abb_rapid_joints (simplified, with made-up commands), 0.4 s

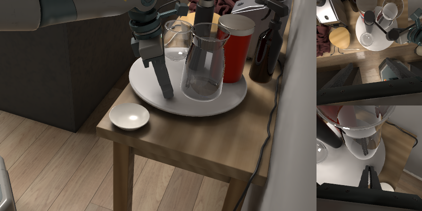R joints 83 -18 -94 41 74 -68 42, 751 225 47, 32 12 -94, 35 -94 0, 6. L joints 114 56 -102 91 103 -97 34, 614 421 273, 0 0 -100, 0 -100 0, 128. Torso joints 607. Camera 939 -506 587, -22 76 -62, 94 33 7
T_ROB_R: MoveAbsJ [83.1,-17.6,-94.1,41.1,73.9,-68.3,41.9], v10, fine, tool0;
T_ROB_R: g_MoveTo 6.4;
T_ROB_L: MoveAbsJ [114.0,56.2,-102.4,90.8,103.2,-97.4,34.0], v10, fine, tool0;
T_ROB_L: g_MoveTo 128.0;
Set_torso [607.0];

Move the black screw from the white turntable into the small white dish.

T_ROB_R: MoveAbsJ [86.5,-12.0,-95.1,53.8,74.9,-70.7,48.7], v150, fine, tool0;
T_ROB_R: g_MoveTo 0.0;
T_ROB_L: MoveAbsJ [114.0,56.2,-102.3,90.7,103.2,-97.5,33.9], v10, fine, tool0;
